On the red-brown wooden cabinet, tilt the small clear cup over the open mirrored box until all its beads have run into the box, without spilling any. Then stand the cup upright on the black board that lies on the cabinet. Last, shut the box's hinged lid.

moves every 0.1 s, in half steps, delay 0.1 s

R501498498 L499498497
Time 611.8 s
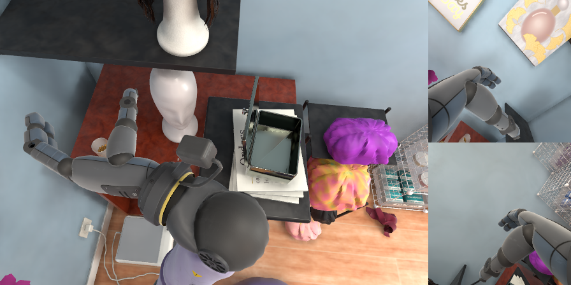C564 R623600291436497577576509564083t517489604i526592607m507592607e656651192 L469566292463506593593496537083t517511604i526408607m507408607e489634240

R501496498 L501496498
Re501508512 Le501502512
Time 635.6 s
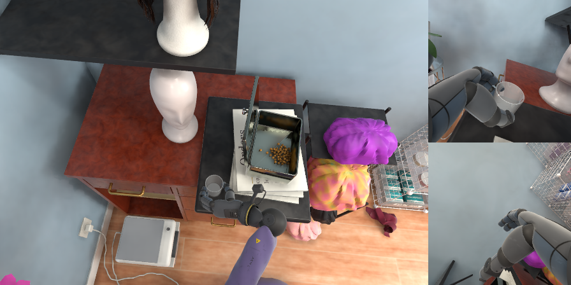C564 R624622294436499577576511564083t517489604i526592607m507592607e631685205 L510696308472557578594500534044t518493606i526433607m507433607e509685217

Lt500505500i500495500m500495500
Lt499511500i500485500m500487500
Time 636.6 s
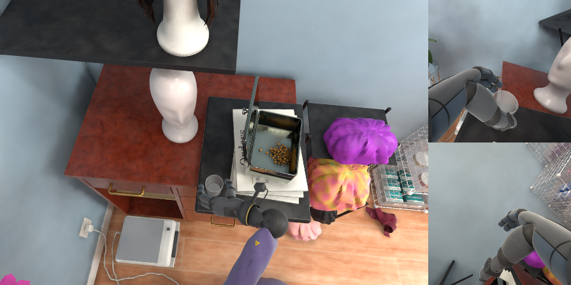C564 R624622294436499577576511564083t517489604i526592607m507592607e631685205 L510687308477557579596500528059t517498606i526424607m507424607e506685218

L522410498500528500500t500492500i500505500m500505500e485494519
L528410499500532500500t500501500m500501500e490492524
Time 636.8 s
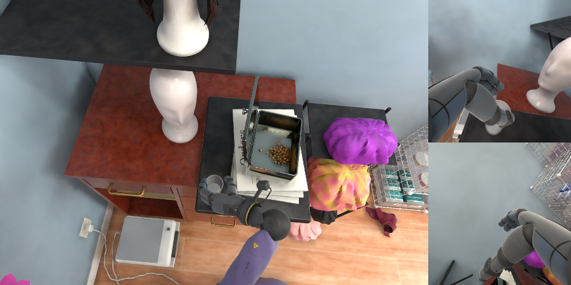C564 R624622294436499577576511564083t517489604i526592607m507592607e631685205 L510680308482557580598500521048t517493606i526429607m507429607e504684220

L530412500500532500500t500496499i500505499m500503499e492490528
L532416499502532501500i500501500m500501500e496488534
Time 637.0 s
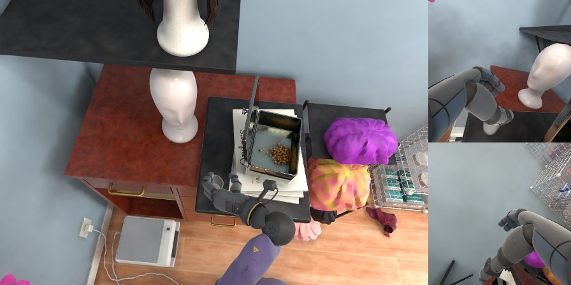C564 R624622294436499577576511564083t517489604i526592607m507592607e631685205 L514668308494558581600500507040t517488606i526433607m507433607e503683222

L532418499502532501500i500501500m500501500e499486538
L528424499500530500500t500496500i500503500m500501500e502484539
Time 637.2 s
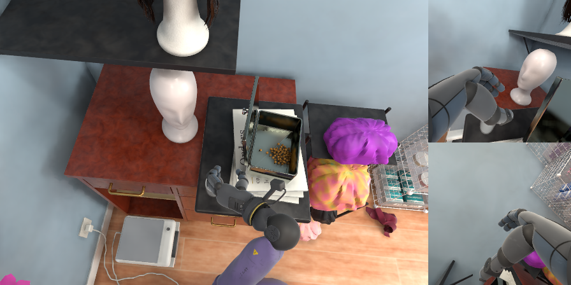C564 R624622294436499577576511564083t517489604i526592607m507592607e631685205 L518658308504557582600500495037t517487606i526435606m507435606e502682226

L523436499500524500500t499500500i500499500m500499500e506482537
L514462498500514500500i500499500m500499500
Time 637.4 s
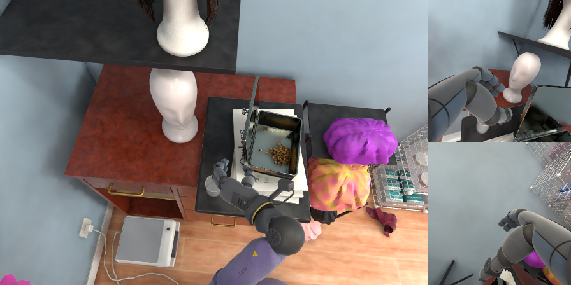C564 R624622294436499577576511564083t517489604i526592607m507592607e631685205 L521652308511557581599501486036t517486605i526434607m507434607e502680230

Lt500501500i500499500m500499500
hold
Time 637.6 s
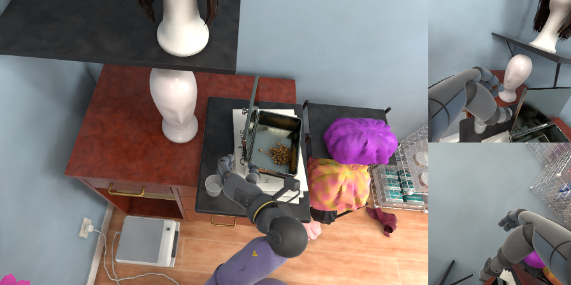C564 R624622294436499577576511564083t517489604i526592607m507592607e631685205 L523646308518557580597501477035t517485605i526434607m507434607e503679233

hold
L505490530501500498500
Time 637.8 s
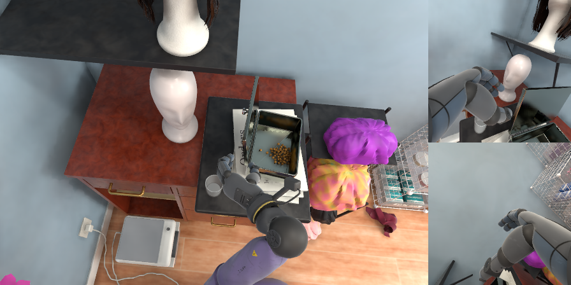C564 R624622294436499577576511564083t517489604i526592607m507592607e631685205 L523646308519557580597501477036t517486605i526434607m507434607e503679233

L512484560501502498500
L515484566
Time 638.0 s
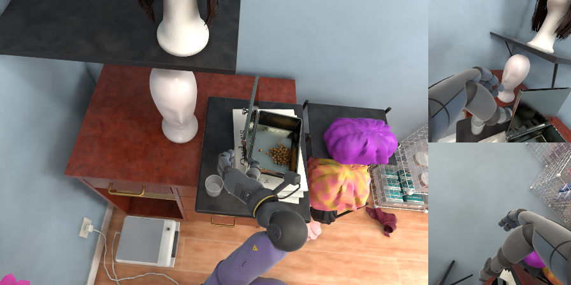C564 R624622294436499577576511564083t517489604i526592607m507592607e631685205 L524645313519557580597500477036t517486605i526434607m507434607e504678234

L514486555e511478540
L518488539502502505500
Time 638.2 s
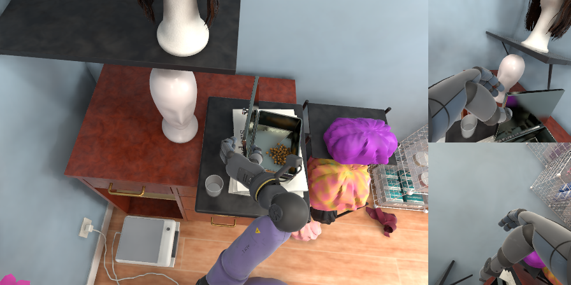C564 R624622294436499577576511564083t517489604i526592607m507592607e631685205 L525644319520557580597500476036t517486605i526434607m507434607e506676239

L526492525503504511500
L528494510504504513500
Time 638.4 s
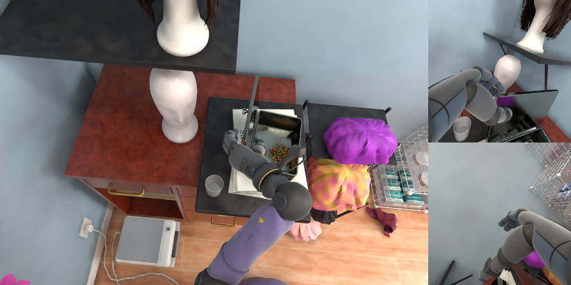C564 R624622294436499577576511564083t517489604i526592607m507592607e631685206 L528642324519557580597503475036t517486605i526434607m507434607e507673243

L527496500504504513500
L528498494504504513500
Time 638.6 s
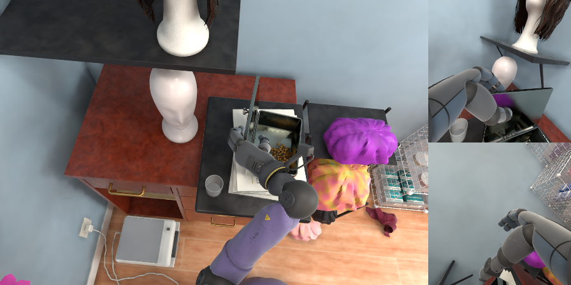C564 R624622294436499577576511564083t517489604i526592607m507592607e631685206 L530642325517557580596507474036t517486605i526434607m507434607e508673244

L529500492503502515500
L530500491505502516500
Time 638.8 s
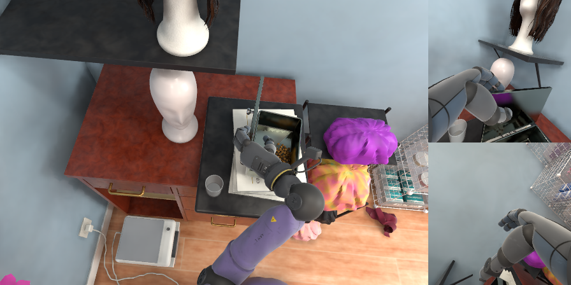C564 R624622294436499577576511564083t517489604i526592607m507592607e631685206 L534642325515557581595514473036t517486605i526434607m507434607e509673244

L532502490507504517500
L537506490505506521500
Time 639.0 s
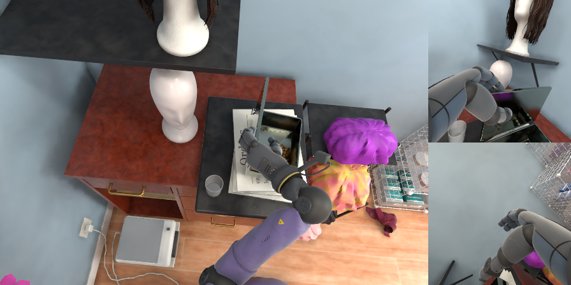C564 R624622294436499577576511564083t517489604i526592607m507592607e631685206 L537642324512556582594521472036t517486605i526434607m507434607e509673244

L541510490506506523500e500498500
L547516488509506525500e498500499
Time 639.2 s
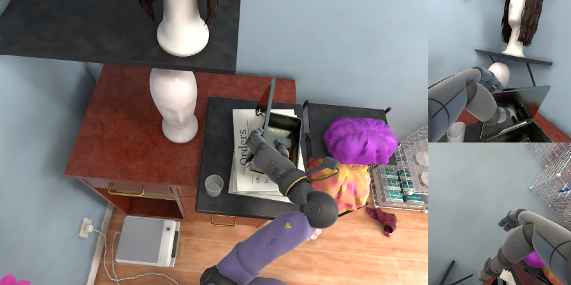C564 R624622294436499577576511564083t517489604i526592607m507592607e631685206 L540643323510555583592527471036t517486605i526434607m507434607e510673243

L548522486512506529500e500502496
L548526486511506531500e501504494
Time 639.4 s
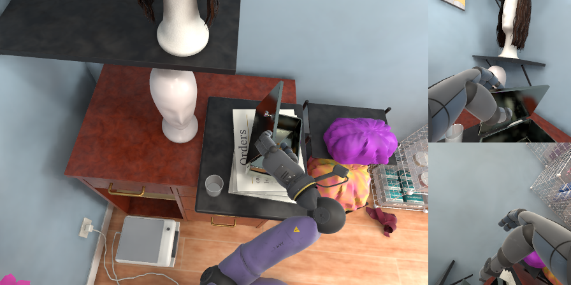C564 R624622294436499577576511564083t517489604i526592607m507592607e631685205 L547646322505552585587539470036t517486605i526434607m507434607e510673243

L546528486511508531500e500504496
L543534486511508531500e498504495
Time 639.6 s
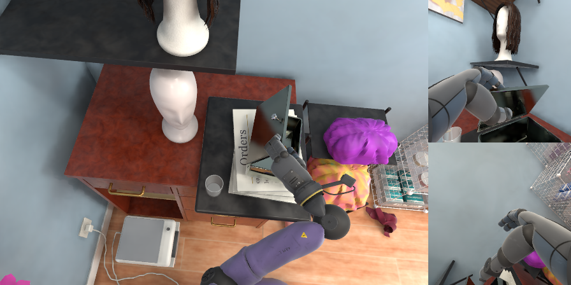C564 R624622294436499577576511564083t517489604i526592607m507592607e631685205 L551648321502550587583548470036t517486605i526434607m507434607e510673243

L540538489512506529500e498504495
L535540489512506529500
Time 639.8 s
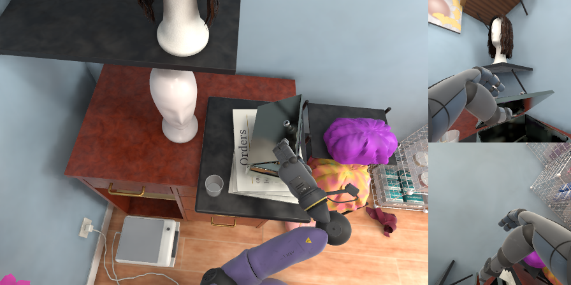C564 R624622294436499577576511564083t517489604i526592607m507592607e631685205 L556652320499546589575559470036t517486605i526434607m507434607e510674242

L532542490512508529500
L530544491512508529500
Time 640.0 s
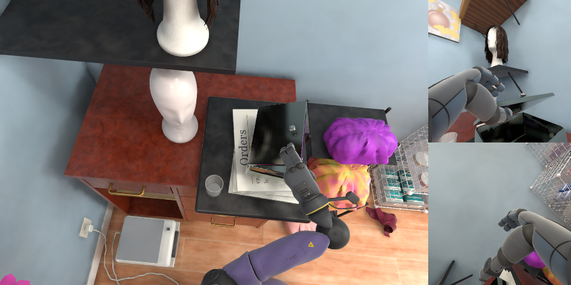C564 R624622294436499577576511564083t517489604i526592607m507592607e631685205 L560657318495540591565570472036t517486605i526434607m507434607e510674241

L525542491511506526500
L522536493510504521500
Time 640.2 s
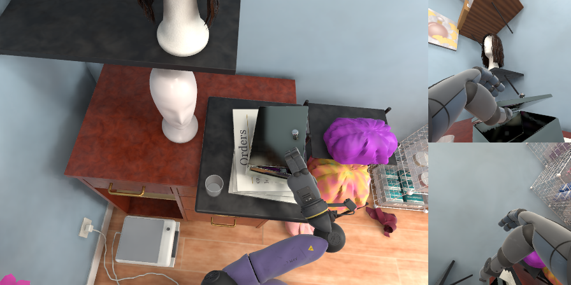C564 R624622294436499577576511564083t517489604i526592607m507592607e631685205 L564662318494535593557578474036t517486605i526434607m507434607e509675240

L517530493508504515500
L514524494504502509500
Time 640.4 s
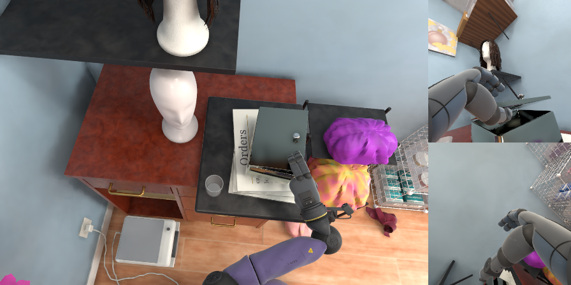C564 R624622294436499577576511564083t517489604i526592607m507592607e631685205 L565666317493532594552582476036t517486605i526434607m507434607e510675240

L514520494
L512518495
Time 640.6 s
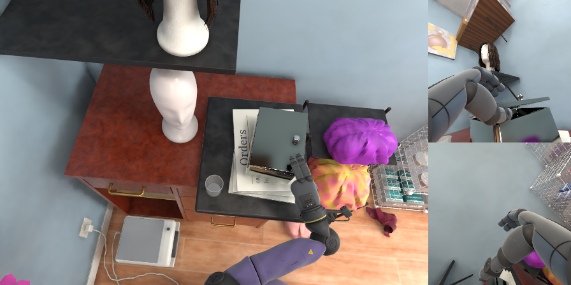C564 R624622294436499577576511564083t517489604i526592607m507592607e631685205 L567669317492530595548585477036t517486605i526434607m507434607e511675240

L510518494
L512518495
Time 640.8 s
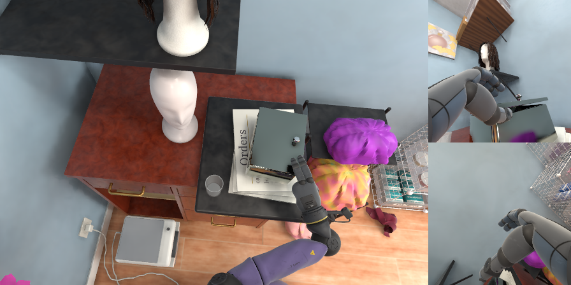C564 R624622294436499577576511564083t517489604i526592607m507592607e631685205 L569672316492530595548585477036t517486605i526434607m507434607e513676239

L515516492t500505501i500494500m500494500
L530502486t500518500i500482500m500482500
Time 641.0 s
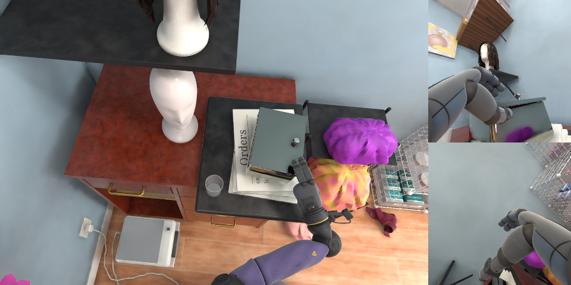C564 R624622294436499577576511564083t517489604i526592607m507592607e631685205 L570674316492530595548585477036t517486605i526434607m507434607e514676238

L542480476498500495500t500524499i500475500m500475500e533496501
L536450460497500485500t500520498e523498499
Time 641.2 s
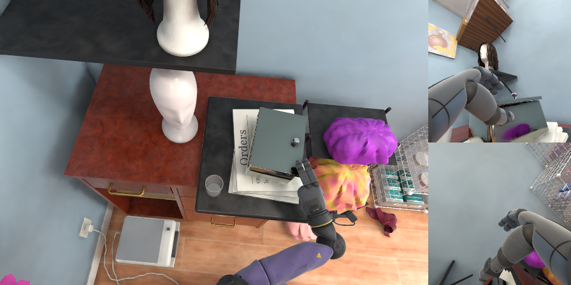C564 R624622294436499577576511564083t517489604i526592607m507592607e631685205 L573674315492530595548585477048t517491606i526428607m507428607e517676238

L522430448494500477500
L514426447494500477500
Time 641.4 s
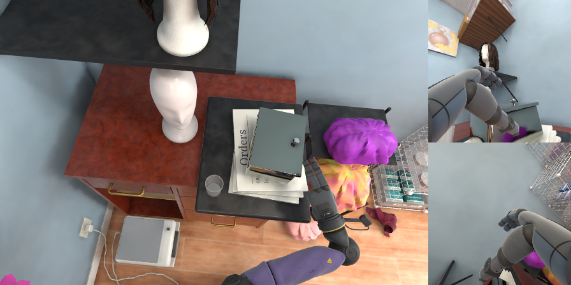C564 R624622294436499577576511564083t517489604i526592607m507592607e631685206 L578667310495532594554580475083t517509605i526410607m507410607e520676238

L510434455495500479500e513496500
L505462473498500487500e507494508
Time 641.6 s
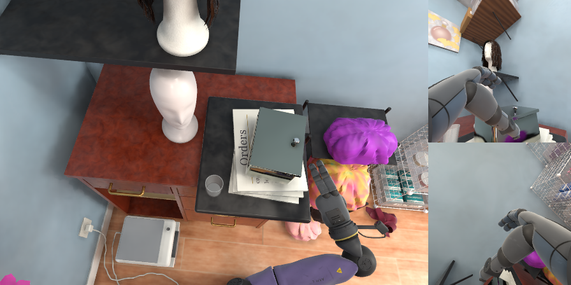C564 R624622294436499577576511564083t517489604i526592607m507592607e631685206 L579660304498535594561574473083t517511604i526408607m507408607e522677236

hold
L499496497
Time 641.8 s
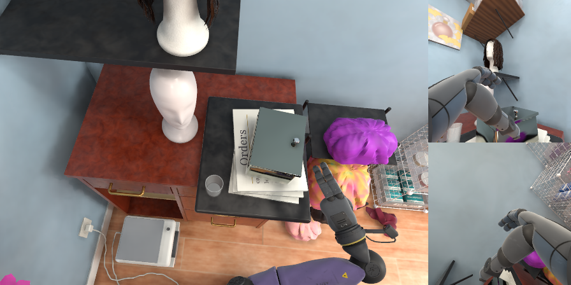C564 R624622294436499577576511564083t517489604i526592607m507592607e631685205 L580657302499536593564572473083t517511604i526408607m507408607e522676237

hold
hold
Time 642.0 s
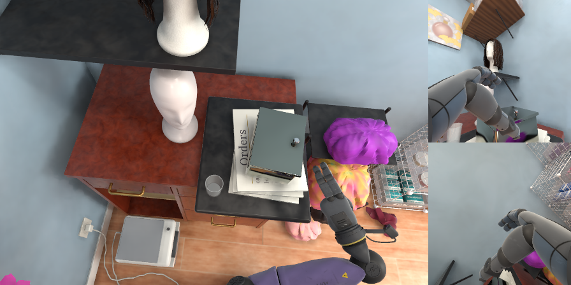C564 R624622294436499577576511564083t517489604i526592607m507592607e631685206 L580657302499536593564572473083t517511604i526408607m507408607e522676237

hold
hold
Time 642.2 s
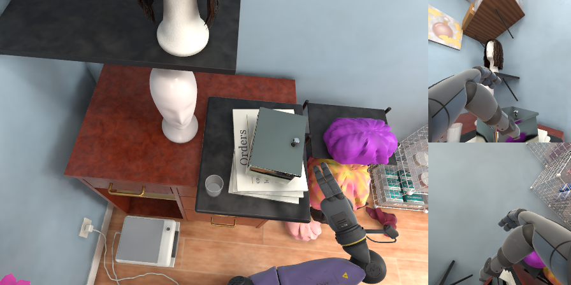C564 R624622294436499577576511564083t517489604i526592607m507592607e631685206 L580657302499536593564572473083t517511604i526408607m507408607e522676237

hold
hold
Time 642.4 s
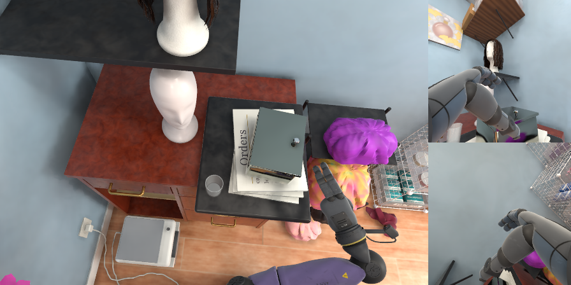C564 R624622294436499577576511564083t517489604i526592607m507592607e631685206 L580657302499536593564572473083t517511604i526408607m507408607e522676237

hold
hold
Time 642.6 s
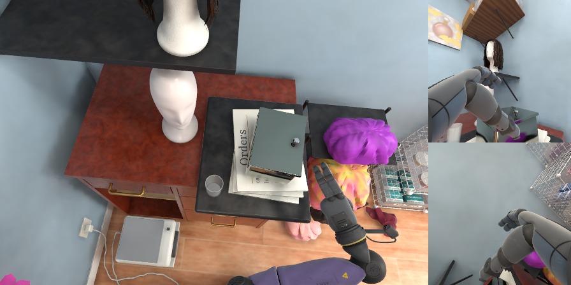C564 R624622294436499577576511564083t517489604i526592607m507592607e631685206 L580657302499536593564572473083t517511604i526408607m507408607e522676237

hold
hold
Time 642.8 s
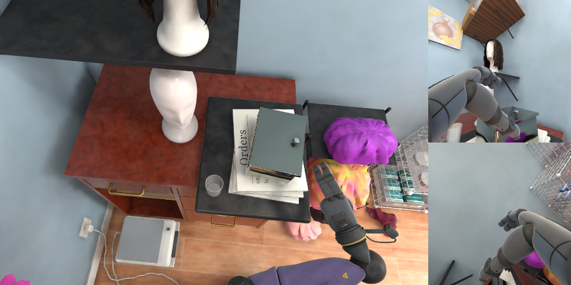C564 R624622294436499577576511564083t517489604i526592607m507592607e631685206 L580657302499536593564572473083t517511604i526408607m507408607e522676237

done
